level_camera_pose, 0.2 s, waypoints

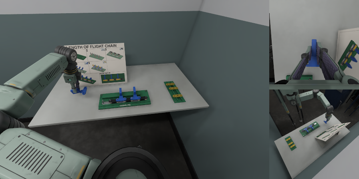R -387 449 451, -25 97 1, -15 -5 99, 13. Base. Camera 530, 0 71 71, 100 0 0
R403612363475597501485495599013 B500500500

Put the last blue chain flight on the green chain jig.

R409611363477597508502492600000
